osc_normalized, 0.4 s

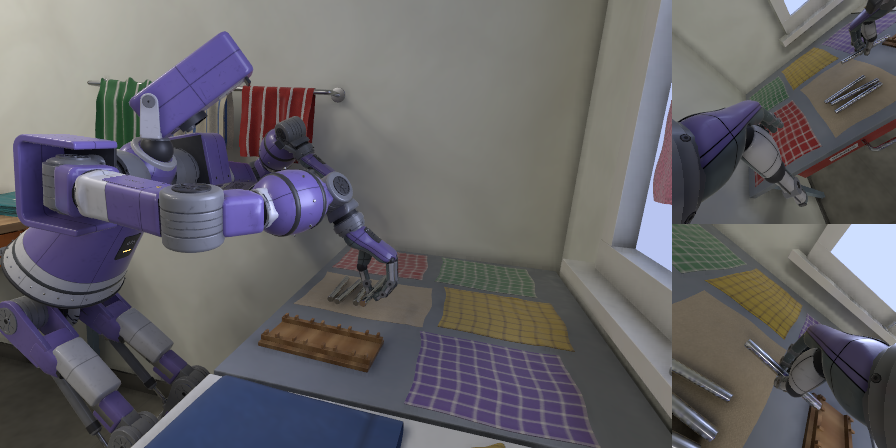R 647 0 839, 0 0 -100, 100 3 0, 3, tips 16 37 124, 21 56 125, 4 55 124, -12 54 121. L 416 328 953, 0 0 -100, -100 0 0, 96, tips 15 12 123, 21 -106 124, 4 -106 125, -13 -107 122. Base. Camera 778 -838 1157, -25 94 -21, 96 27 6

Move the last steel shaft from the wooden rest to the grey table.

[-0.051, 0.392, -0.006, 0.010, 0.000, 0.026, 1.00, 0.000, 0.000, 0.000, 0.000, 0.000, 0.000, 0.000, 0.000, 0.000, 0.000, 0.000, 0.000, 0.000, 0.000, 0.000, 0.000, 0.000, 0.000, -1.00, 0.000, 0.000, 0.000, 0.000, 0.000, 0.000, 0.000, 0.000, 0.000, 0.000, 0.000, 0.000, 0.000, 0.000, 0.000]
